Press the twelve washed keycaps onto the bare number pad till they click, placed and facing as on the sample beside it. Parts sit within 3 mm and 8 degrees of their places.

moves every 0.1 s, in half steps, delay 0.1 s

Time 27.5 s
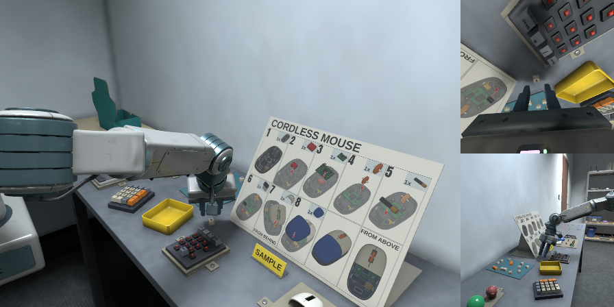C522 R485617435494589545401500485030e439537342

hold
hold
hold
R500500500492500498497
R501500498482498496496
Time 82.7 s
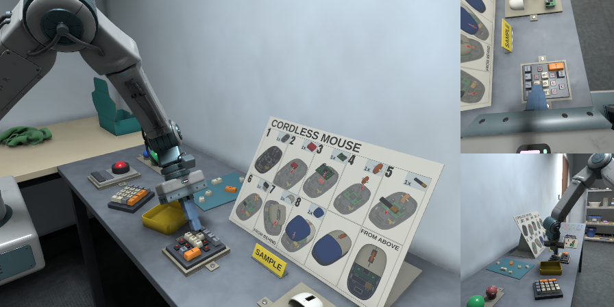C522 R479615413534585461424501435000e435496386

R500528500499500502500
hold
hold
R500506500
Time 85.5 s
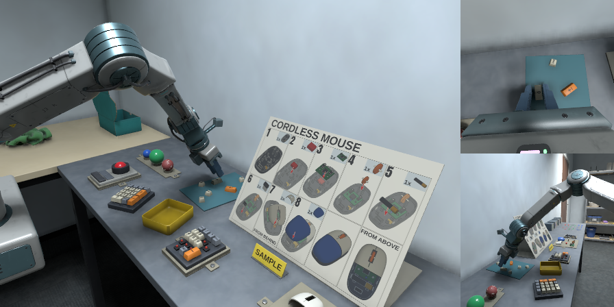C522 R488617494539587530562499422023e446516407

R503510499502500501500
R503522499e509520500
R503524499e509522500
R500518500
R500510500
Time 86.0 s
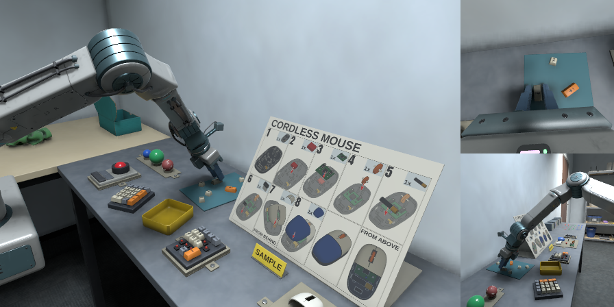C522 R489621494539587531562500422023e448519407

hold
hold
R498500499500500500497
R498500499500500500496
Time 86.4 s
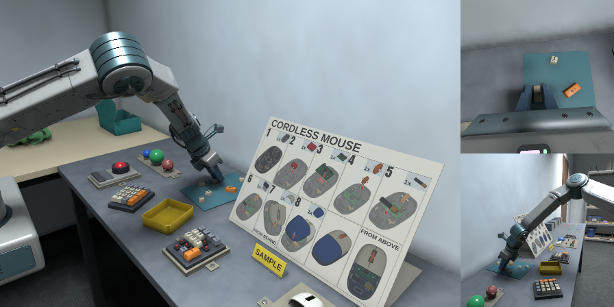C522 R489622494539587531562500422023e448519407

hold
hold
hold
hold
R500500500500500500497
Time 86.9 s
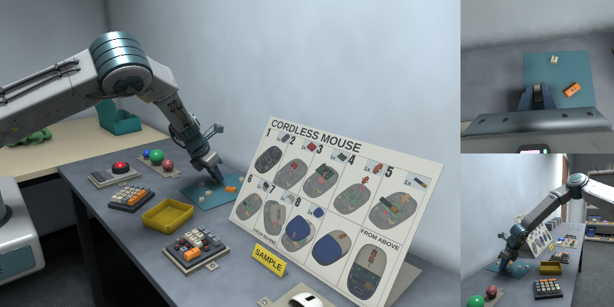C522 R489622494539587531562500422019e448519407

hold
R500500500500500500497
hold
R500496500
R500482500
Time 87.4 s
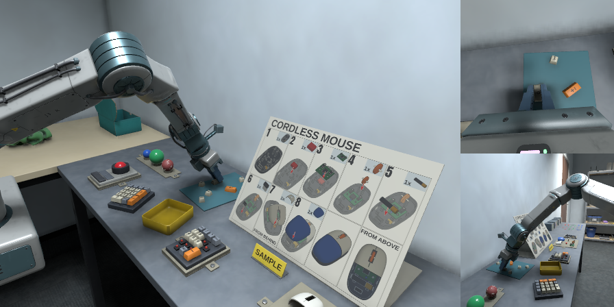C522 R489622494539587531562500422014e448519407

R500470500
R500472500
R500482500
hold
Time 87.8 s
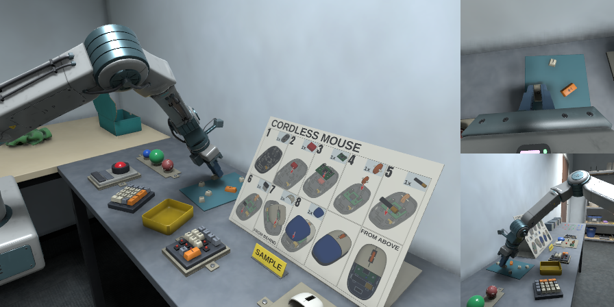C522 R489617494539587531562500422014e447516406

R500496500
hold
hold
R498484490500496500500
R494468475500488500500
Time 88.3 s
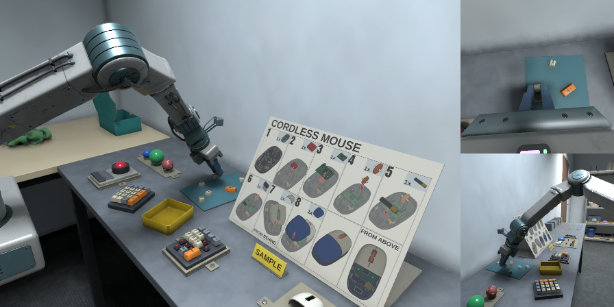C522 R489616494539587531563500422014e446516406

R490460451500476500500
R483464432500464500500
R480470413500454500500e491484380
R475476399499446502500e493508357
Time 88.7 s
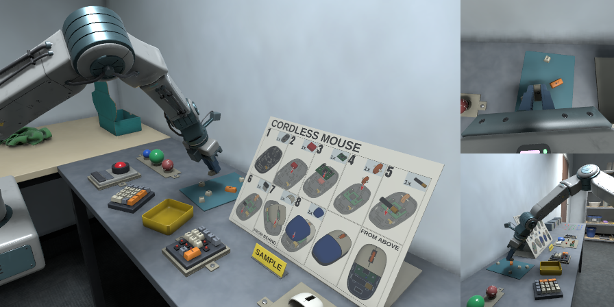C522 R486608483532587538577499436014e444509394

R475484390501444503500e492534344
R475488390501442503500e489558342
R474492392502442501500e482576347
R472494391500442500500e473586361
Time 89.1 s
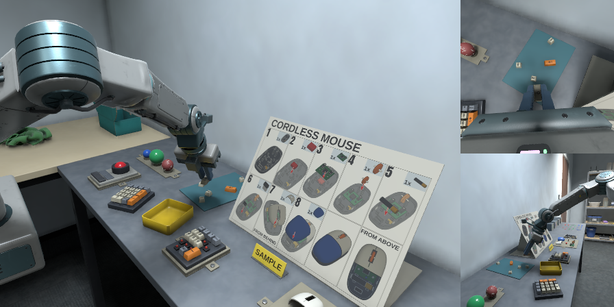C522 R481605461515587547596500471014e442514364

R472498391500442500500e467588378
R473502390499442502500e464580399
R473506390501442503500e464570418
R474510388501442503500e462560431
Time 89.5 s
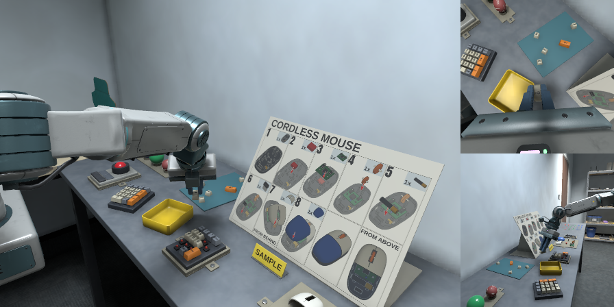C522 R475605438495587549599499511014e435531338

R472514387499442502500e465556443
R473518390499442502500e467546453
R477522405499450502500e472536465
R481528423499460502500
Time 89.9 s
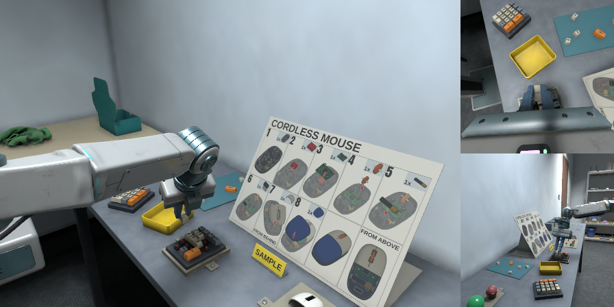C522 R469607415476587543587499550014e427542325

R487528447497472501500
R492526470497484501500
R498518486
R500510496500498500500
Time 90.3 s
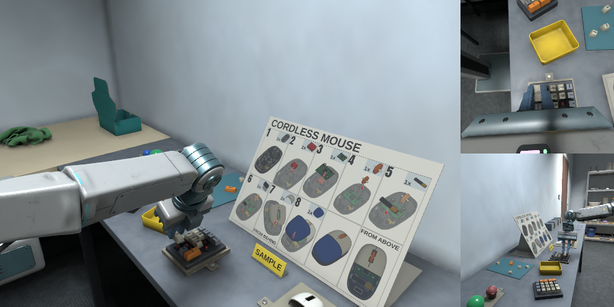C522 R467613405469587538577500564014e424546322

hold
hold
hold
R498506499500500500497
R498514499500500500494
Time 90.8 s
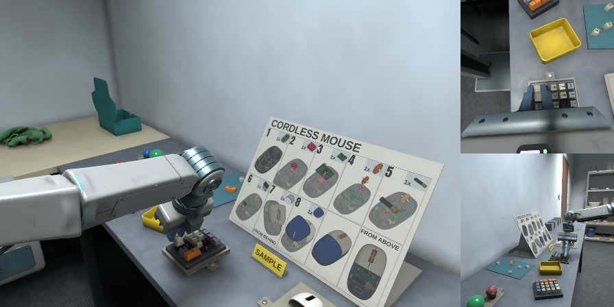C522 R467614405469587538577500564014e424547322

R498516499
R500514500
R500514500
R500516500
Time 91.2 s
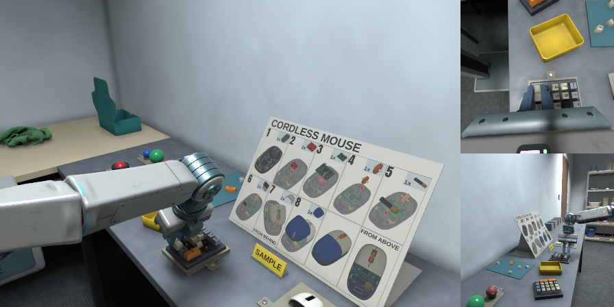C522 R467617405469587538577500564014e424549322

R500520500
R500526500
R500526500497500501500
hold
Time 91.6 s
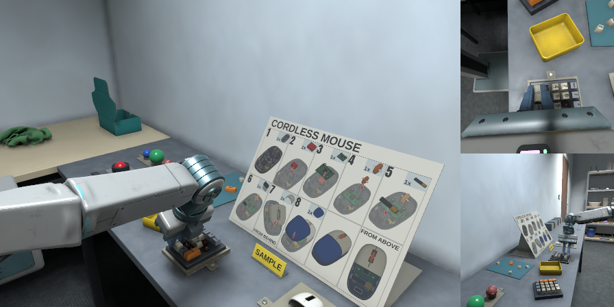C522 R467617405468587538576499564014e424549322

hold
R500512500
R500502500
R500498500
R500498500498500499510
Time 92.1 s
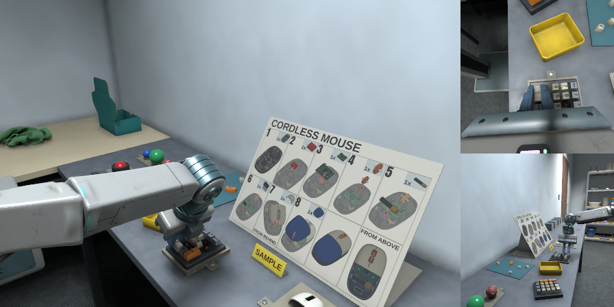C522 R467617405468587537576500564014e424549322

R500498500500500500508
hold
hold
R499496502
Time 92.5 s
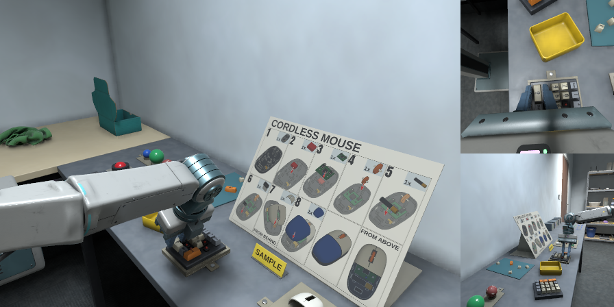C522 R467617405468587537577500564022e424549322

R500480504
R501462512500504500500
R503456539500514500500
R506460571500526500520
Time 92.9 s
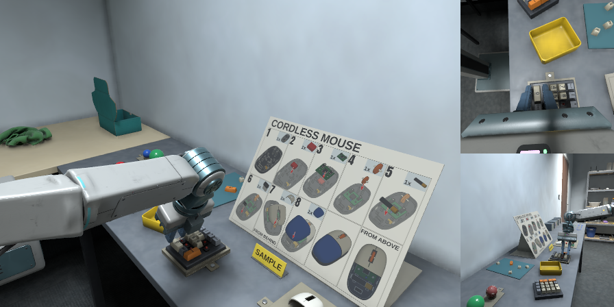C522 R467612407469587538578500563022e425545323

R512468601500536500500e533474538
R518476615500542500500e539472548
R527484621500546500500e548470563
R533492622500546500500
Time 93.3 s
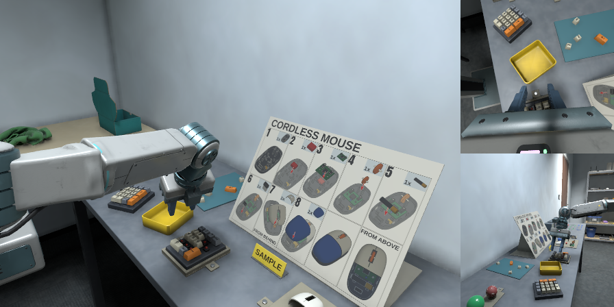C522 R469606425478587544590501544042e430540329

R541498619501548498500
R549502616501548498500
R557506613501548498500
R562512612501546498500
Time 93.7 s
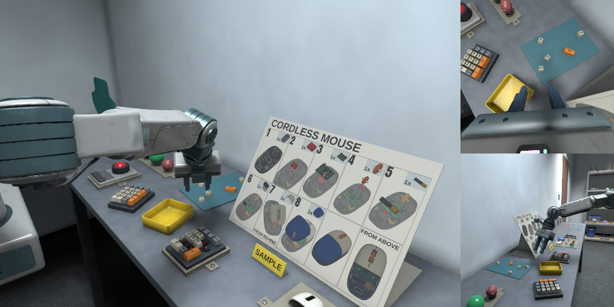C522 R478605449494587548599500512042e441533346

R567520605501546498500
R571528598501546498500
R564534579501538498500
R553538561501530498500
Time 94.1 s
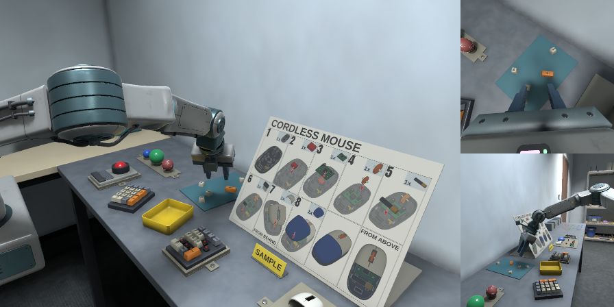C522 R491609472510587548598500479042e449528369

R536536535500520500500
R521530517498510499500
R509520504
R503510499
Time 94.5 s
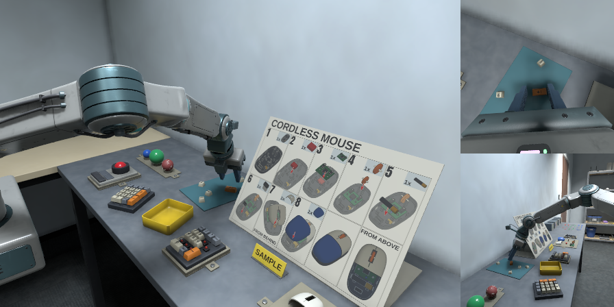C522 R499616481517587546594500465042e452530381

hold
hold
hold
R502512501
R502524501501502498500
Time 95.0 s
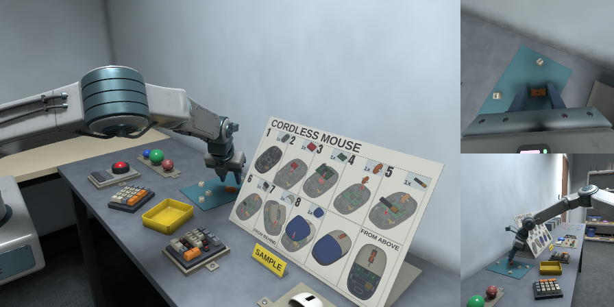C522 R499617481517587546594500465042e452530382

R502526501
R500516500
Re503512495
hold
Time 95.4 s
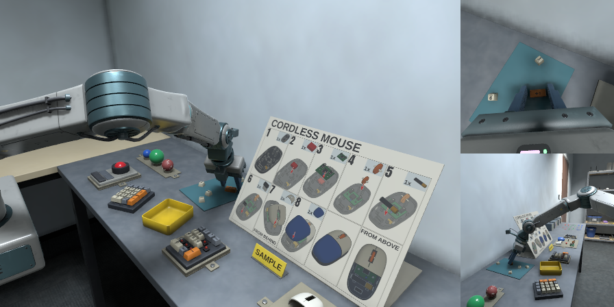C522 R499621481518587546593499464042e453532383

hold
hold
R500500500500500500497
R500500500500500500496
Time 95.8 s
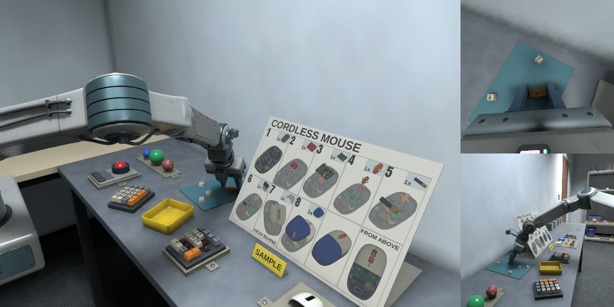C522 R499622481518587546593499464042e453533382

hold
R500500500500500500497
hold
R500500500500500500497
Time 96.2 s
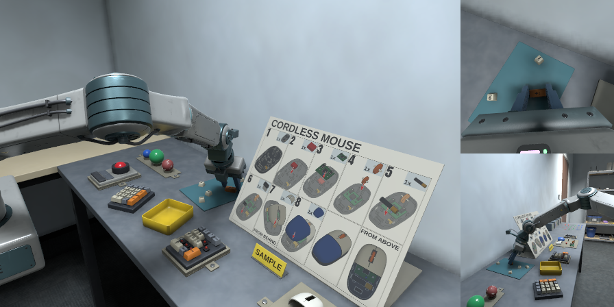C522 R500622481518587546593499464035e453533382

hold
hold
R500490500
R500476500
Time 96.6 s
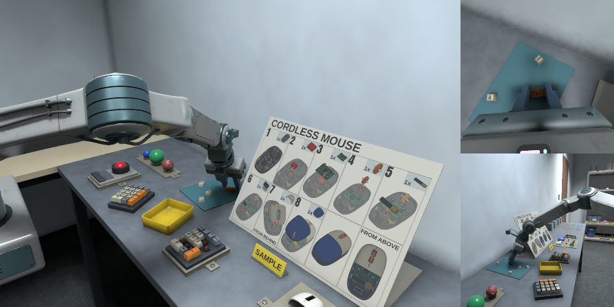C522 R500622481518587546593499464033e453533382

R500468500
R498476499
R500488500
R500496500
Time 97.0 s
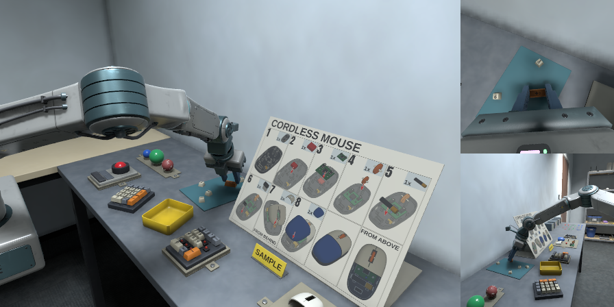C522 R499616481518587546593499464033e452531381

hold
hold
R495484491500506500500
R492470480500514500500
R483462465500526500500
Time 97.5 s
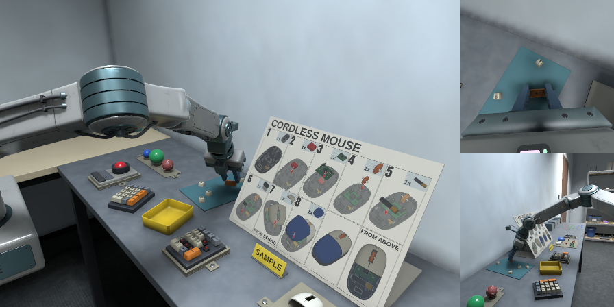C522 R499615480519587545593499462033e452529381

R478468454500538500500
R473474441500548500500
R471478431500554500500
R473482425499558502500
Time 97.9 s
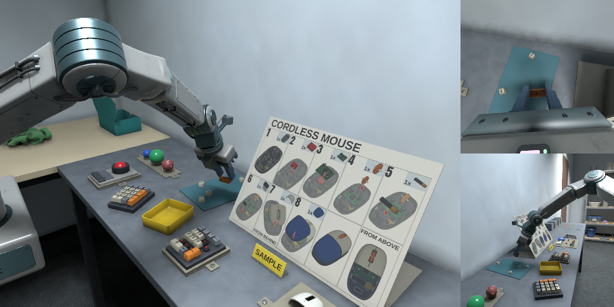C522 R495608471530587540580499440033e444511381

R475486426501558503500e449428518
R479492423500560500500e460450505
R481494423500560500500
R483496423500560500500
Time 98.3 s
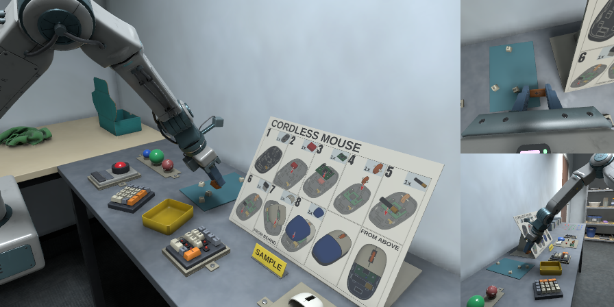C522 R490605455543587525550500413033e433495384

R486496422499558502500
R489498421499558502500
R489500420500558500500
R493502421500558500500e493494492
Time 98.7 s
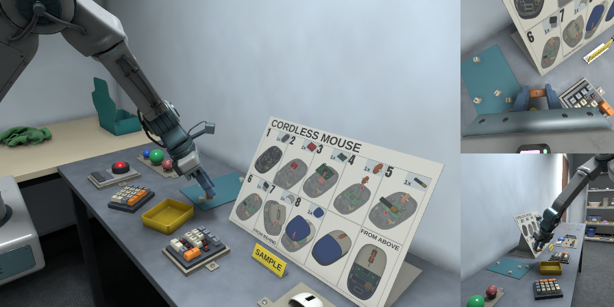C522 R486604439549587505510500400033e428489383

R496504420500558500500
R498506420500558500500
R498508420499558502500
R503512419499558502500
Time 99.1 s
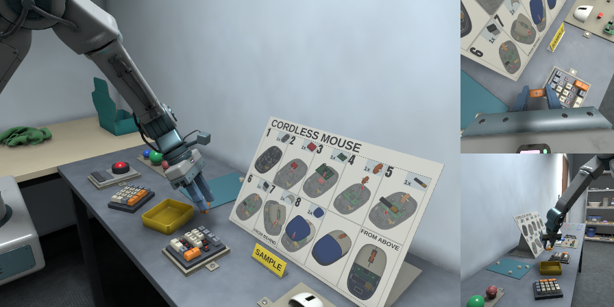C522 R485605422547587485468501405033e427488382

R507516421498556499500e515516487
R507520430498550499500
R505522443500540500500
R505522462500528500500
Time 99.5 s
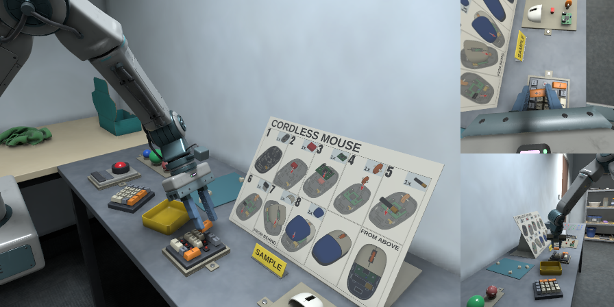C522 R486608406538587468434501425033e429491380

R502520477500516500500
R501514489
R500506496500502500500
R500502500
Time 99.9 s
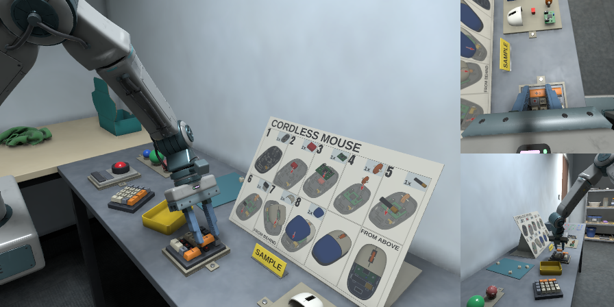C522 R487612400533587463424501435033e432494378

hold
hold
hold
R500506500
R500514500
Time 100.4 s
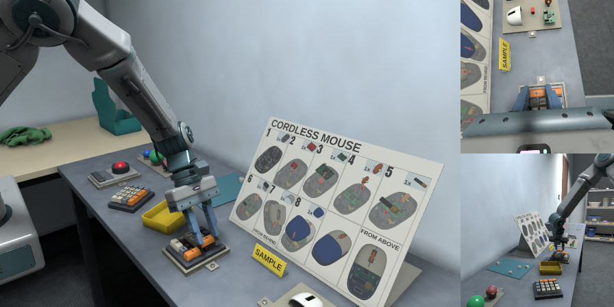C522 R487613400533587463424501435033e432494379

R500514500
R500508500
R499504502
R499502502500500500505
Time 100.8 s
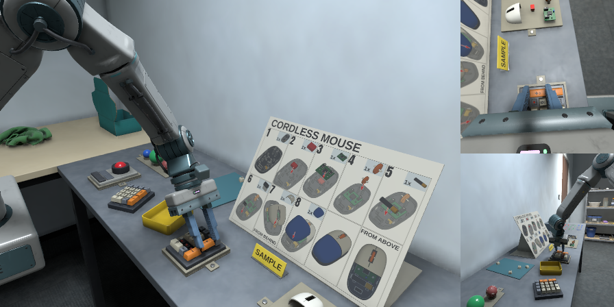C522 R487615400533587463424501435033e433495379

hold
hold
hold
hold
R500496500
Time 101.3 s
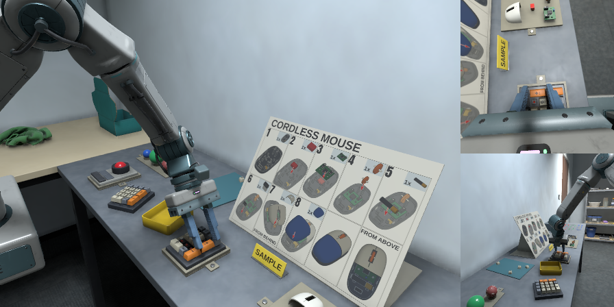C522 R487615401533587463424501435038e433495379

R500492500
R500492500
hold
hold
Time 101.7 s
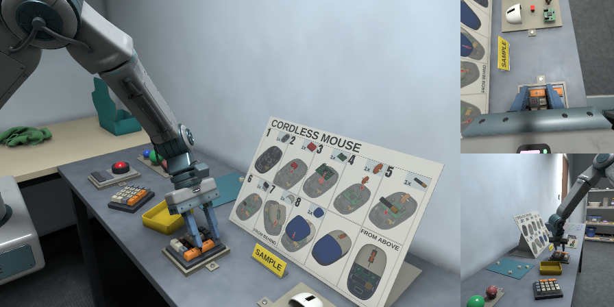C522 R487614401533587463424501435038e433495379

hold
R500500500498500499462
hold
R500504500
R500508500
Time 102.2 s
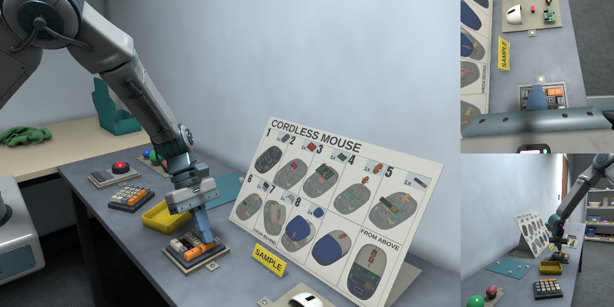C522 R487614401533587462424500435000e433495379

R500512500
R500516500
R500522500
R500528500501500503500
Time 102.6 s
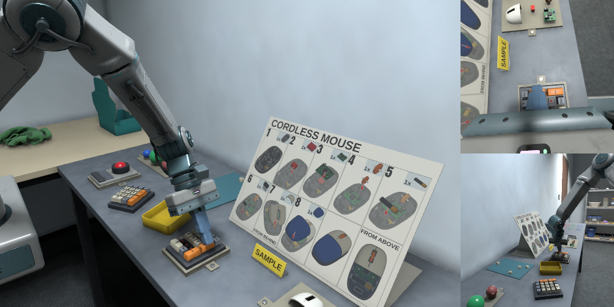C522 R487615401534586462424501435000e434496380

hold
R500526500
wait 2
R500506500
R500484504e489490490
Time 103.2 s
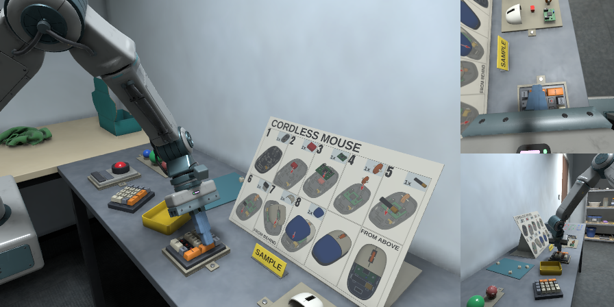C522 R487615401534586461424500435000e434496380

R496462531502496501500e484480501
R492448563502492501523
R489458599502486501500
R487472620500484500500
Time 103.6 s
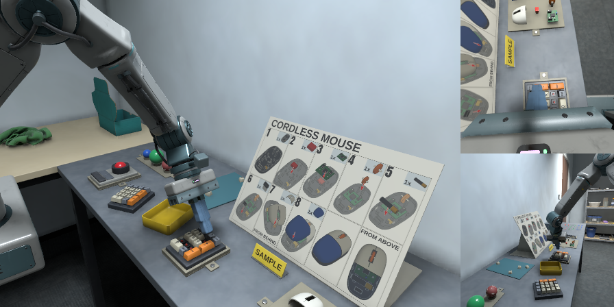C522 R486609407534587463426500433003e431493381

R484484632500482500500e513510561
R483490634499480502500e517520561
R484498632501480503500e518526564
R486502633502480501500e519528571
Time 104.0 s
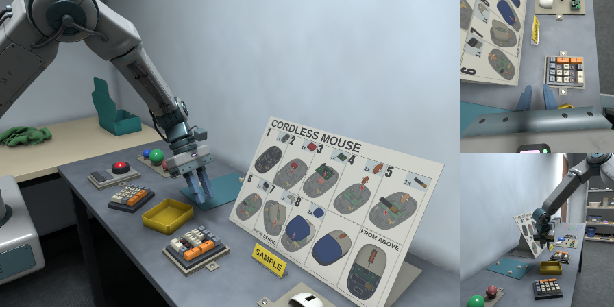C522 R483605433537587468435500424023e433494394

R484508632502482501500e520534574
R484512632500482500500e519540577
R485520630500482500500e515548580
R485526626502482501500e511552580
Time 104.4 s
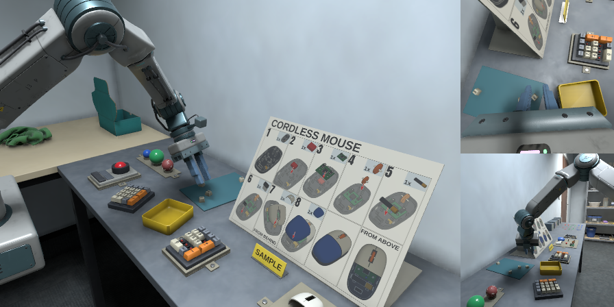C522 R480606461541587473446500416023e437501409

R487534607502484501500e509550571
R490538582500486500500e507546559
R494536550
R497530525503496499500
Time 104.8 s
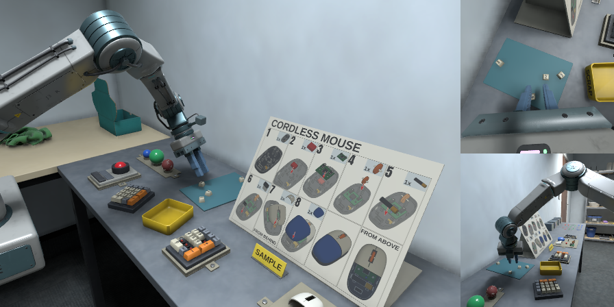C522 R477613483543588478456499410023e439511424

R500518509
R501508503
R500504500500500500500
hold
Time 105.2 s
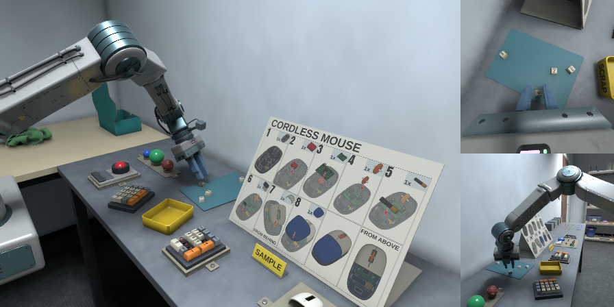C522 R477617487543588480457500410023e440515428

hold
hold
R500510500
R498522499
